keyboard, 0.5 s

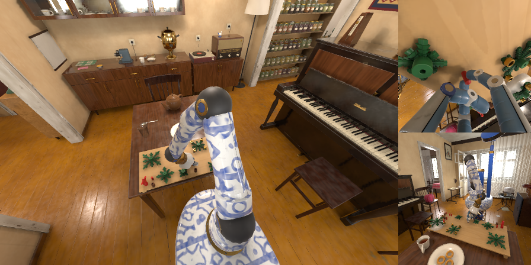R -43 720 409, 29 91 31, 62 -42 66, 20, tips 0 29 102, 11 5 147, -11 5 147. Base. Head -18 47. Camera 778, 0 73 68, 100 0 0

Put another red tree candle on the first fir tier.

> d21 r59 w13 q3 x15
